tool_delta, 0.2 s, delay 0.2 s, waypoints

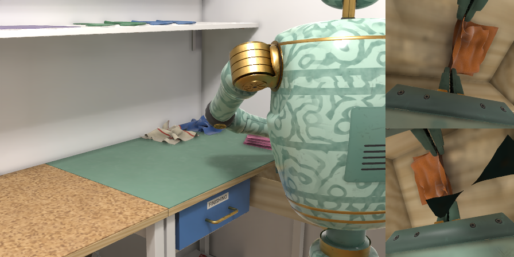R 427 601 1577, -6 94 -34, -75 18 64, 2. L 353 599 1488, 13 98 -12, 75 -18 -63, 4. Base. Camera 1312, 0 24 97, 100 0 0

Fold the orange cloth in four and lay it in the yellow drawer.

R497512512500499499498 L498486512500501501502 B500500500
